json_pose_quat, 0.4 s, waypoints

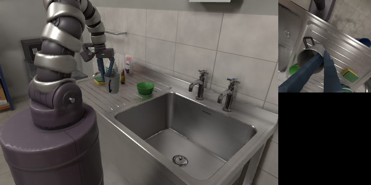R 467 321 1026, 5 -6 -100, -52 85 -7, 5. Camera -193 -569 1458, 66 61 -43, 68 -73 0
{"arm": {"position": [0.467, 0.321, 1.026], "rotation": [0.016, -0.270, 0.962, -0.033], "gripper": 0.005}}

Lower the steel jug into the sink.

{"arm": {"position": [0.465, 0.171, 1.028], "rotation": [0.007, -0.166, 0.985, -0.045], "gripper": 0.000}}
